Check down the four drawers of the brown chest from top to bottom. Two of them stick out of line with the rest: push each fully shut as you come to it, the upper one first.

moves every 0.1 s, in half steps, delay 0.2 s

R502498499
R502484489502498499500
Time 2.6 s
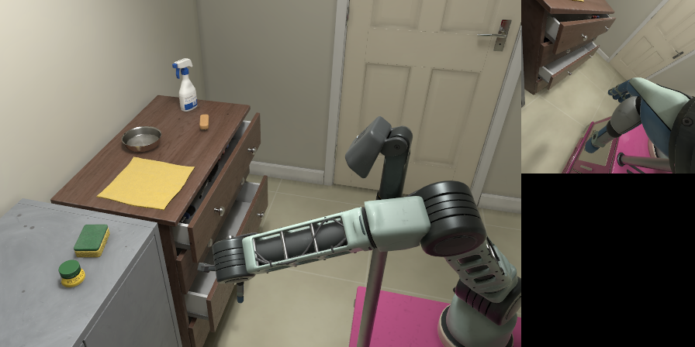C535 R489716444499600500527500596081t513490603i518589604m503590605r489590602l476588586e585638412

R502464473503496500500
R503442458506492501500
R506424448507490500500
R509412438507488500500
R509410438507488500500
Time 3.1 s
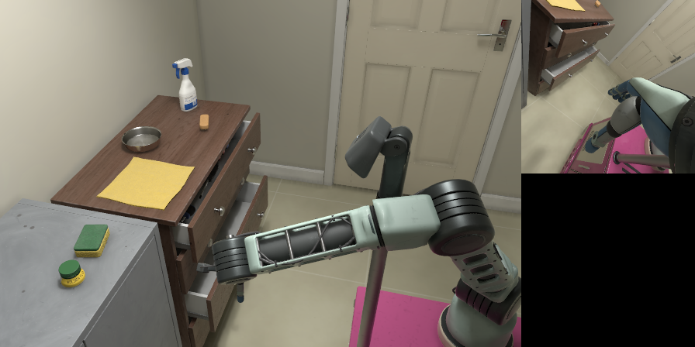C535 R490707437499600504523497597081t513490603i518589604m503590605r489590602l476588586e588637411

R509406438507486502500
R511404437507486502500
R513406440507486502500e522494486
R516404441507486502500
R518402444505486504500
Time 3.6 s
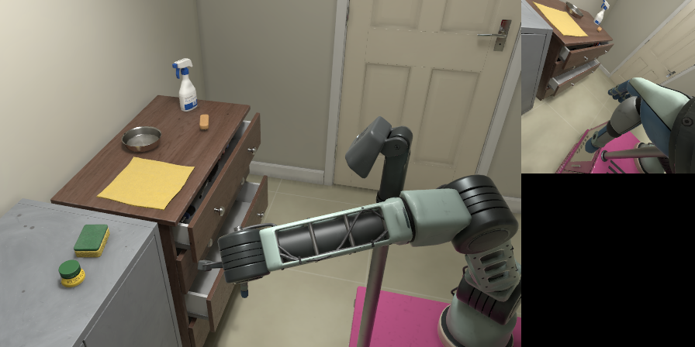C535 R492682421497599510511491599081t513490603i518589604m503590605r489590602l476588586e595634409

R518402447505486504500
R521402447504484505500
R523402450502484506500
R525400454502486506500
R528398457502484506500
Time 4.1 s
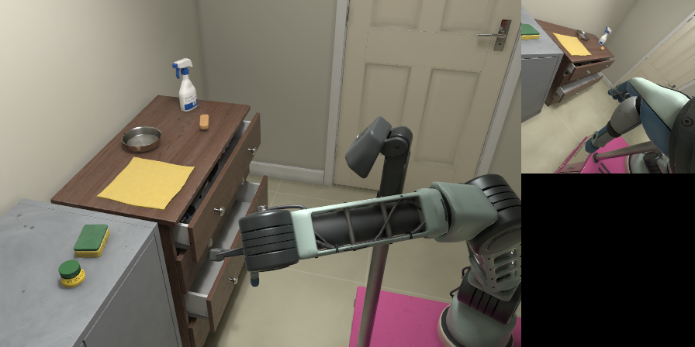C535 R497655406492599514498486599081t513490603i518589604m503590605r489590602l476588586e601632407

R530398463500484507500
R534396469500484510500
R535398476498482511500
R538396484497482512500
R540396497495480514500
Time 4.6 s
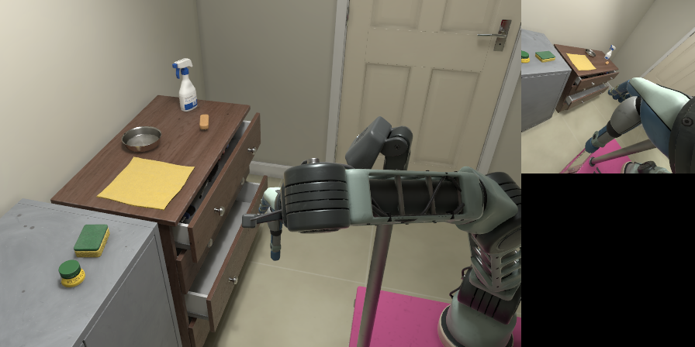C535 R504627396482598512484485598081t513490603i518589604m503590605r489590602l476588586e604631407

R543396511495480514500
R540402530495482514500
R539408549494482515500
R534420569494482515500
R525436586492486513500
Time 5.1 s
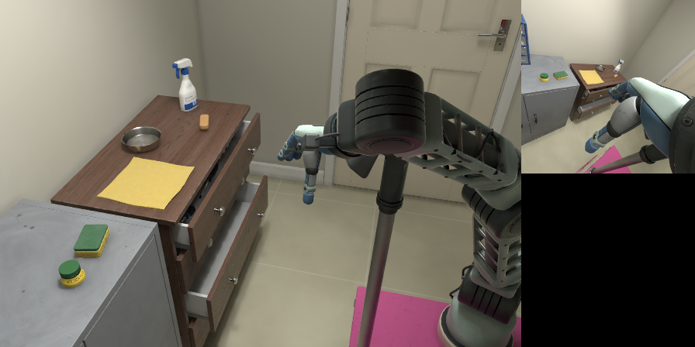C535 R514599399469595504469486594081t513490603i518589604m503590605r489590602l476588586e609627412

R517454602491488512500
R511472609491490512500e559470596
R506486612491494512500e561474595
R500496607492496513500
R495508611494498512500
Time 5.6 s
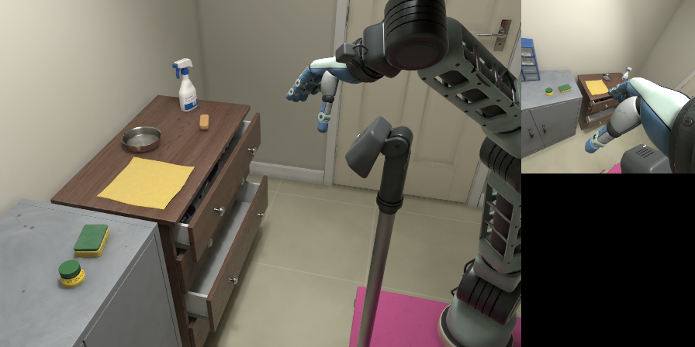C535 R520586425458591492459489591081t513490603i518589604m503590605r489590602l476588586e623618432

R491516609494500512500
R487522610496502511500
R486526608496504511500
R485530604497506510500
R484534602498506511500
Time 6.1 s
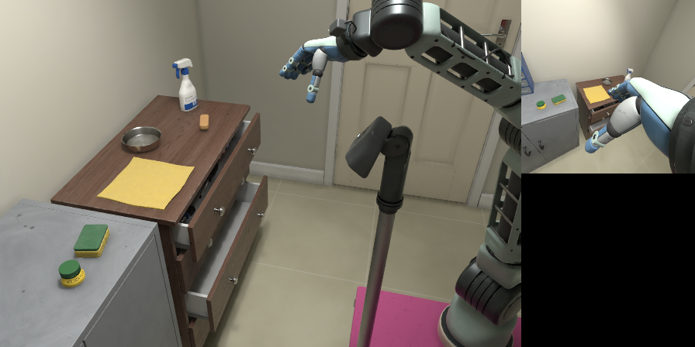C535 R517590455449585487460490591081t513490603i518589604m503590605r489590602l476588586e637615448

R480540600500506510500
R480544597500506510500
R476552595499508508500
R474556592499508508500
R473560590502508509500
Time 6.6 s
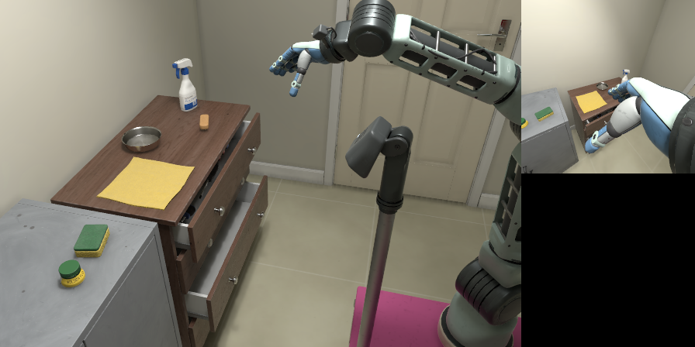C535 R512601483441580489466488593081t513490603i518589604m503590605r489590602l476588586e643615453

R475562586502508509500
R475564584500508507500
R475566581502508506500
R480570580503508508500
R484572582502510509500
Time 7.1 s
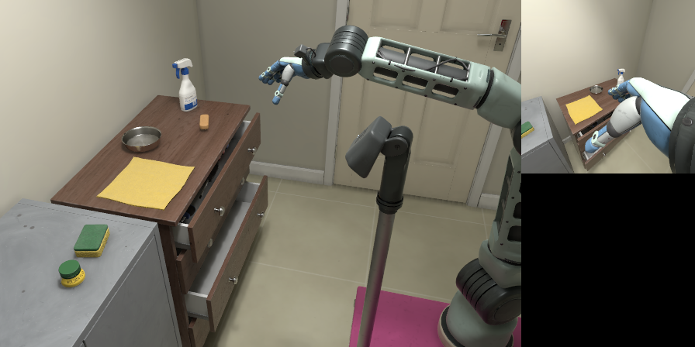C535 R505618508434575493473486595081t513490603i518589604m503590605r489590602l476588586e641615453

R488572581502510509500
R494574582503510508500
R500574577502510509500e462504496
R505580576500512507500e459506495
R506580568498510507500e458506501
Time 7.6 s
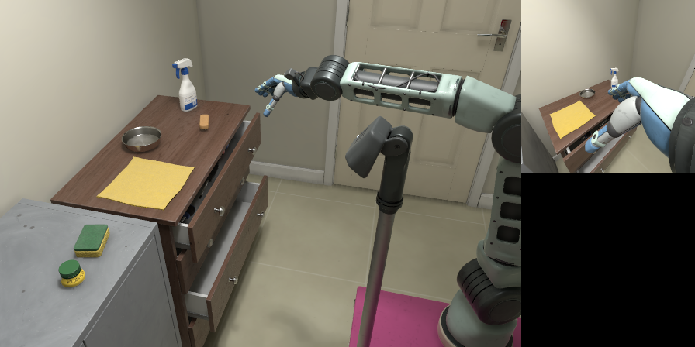C535 R501638531429570500483482597081t513490603i518589604m503590605r489590602l476588586e633615453

R514586572495510506500e456508505
R511588562495510506500
R510594557494510505500
R509596553492510503500
R508598551492508503500
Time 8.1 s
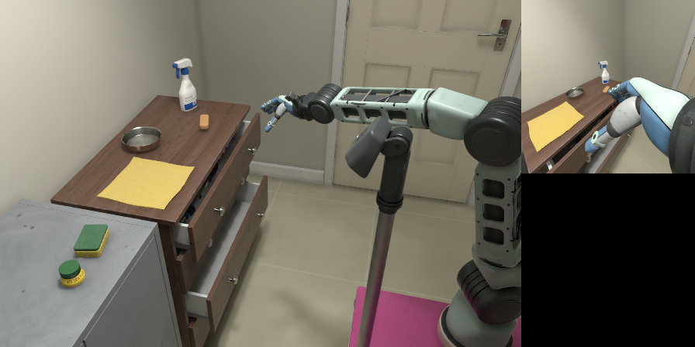C535 R504662550424565505493485599081t513490603i518589604m503590605r489590602l476588586e621617454

R500598547495508504500
R497600550495508504500
R492600546495506504500
R493600550496504505500
R485596546496502508500
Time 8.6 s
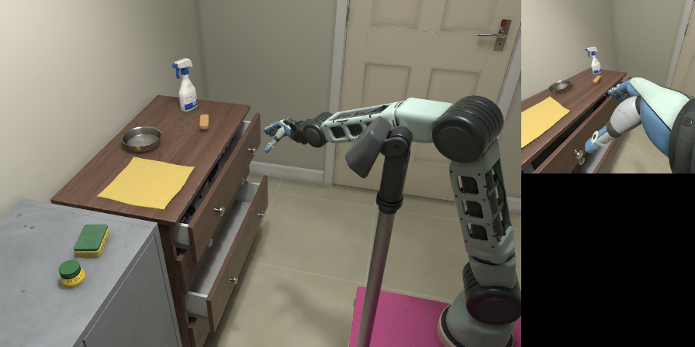C535 R504689564423563507501491600081t513490603i518589604m503590605r489590602l476588586e609621463

R482596546494500509500e454538572
R477598547496498511500e453544577
R472600546495496514500e457552587
R470598547495496516500
R468594544495494516500
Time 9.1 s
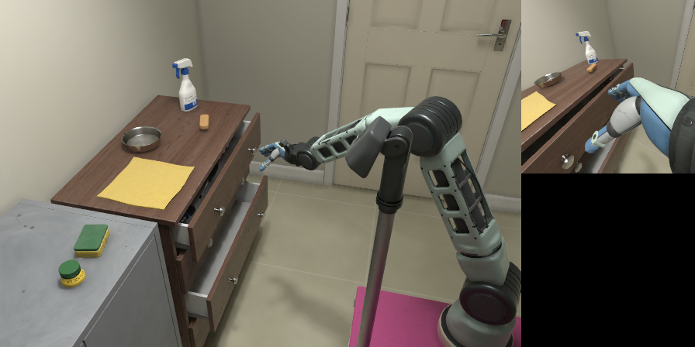C535 R499716577418557504502496600081t513490603i518589604m503590605r489590602l476588586e597631483

R462594546496492518500
R458592544496492518500e461584589
R454584542498494517500
R447572539500494513500
R448546531502496509500
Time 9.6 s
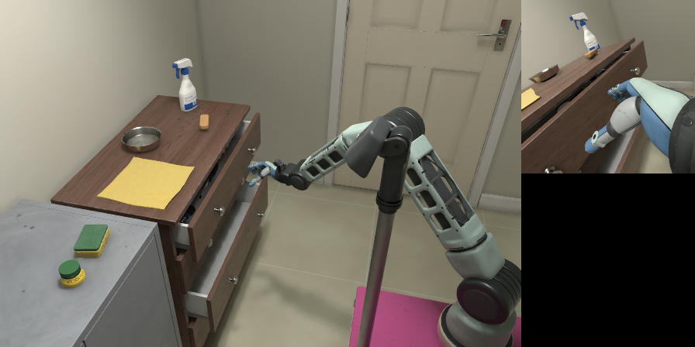C535 R488742589410543496496500600081t513490603i518589604m503590605r489590602l476588586e587650508

R453524520501496504500
R467504510500498503500
R488498504
hold
hold
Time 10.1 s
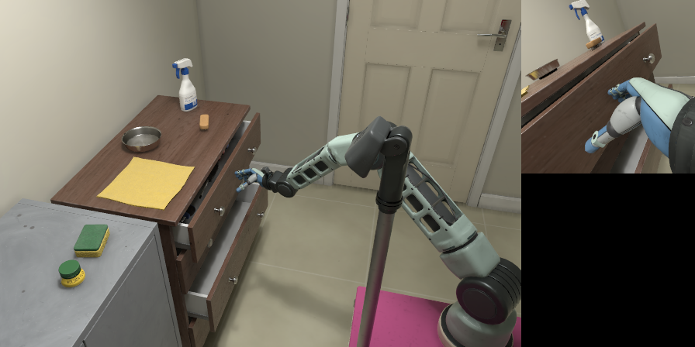C535 R477752596408538493492500600081t513490603i518589604m503590605r489590602l476588586e580666520

hold
hold
R500494497
R502494496
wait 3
R484496502
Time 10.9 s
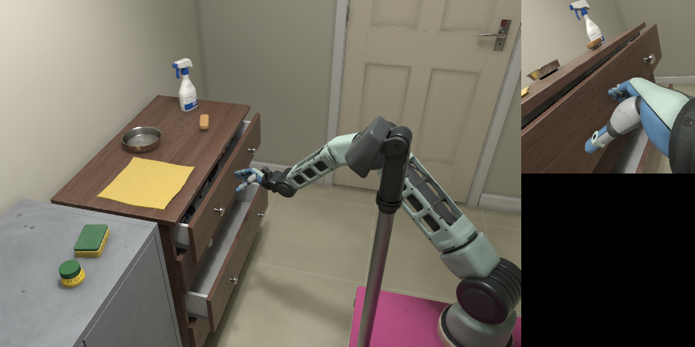C535 R477751596408538493492500600081t513490603i518589604m503590605r489590602l476588586e579666520

R466496508
R453496510
R443496510e470536500
R433498510i503503499e468542504
R430500510i505503499
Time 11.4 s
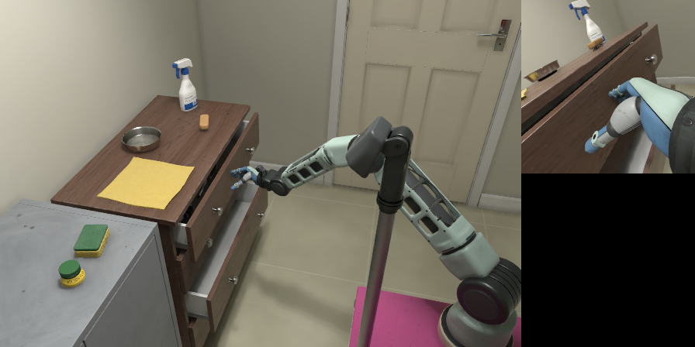C535 R471751598407538495494500600081t513490603i514587605m503590605r489590602l476588586e577669520

R442500509i505503499
R454500505i504503499
R462498503i505502500
R466498501i505503499
R465500496
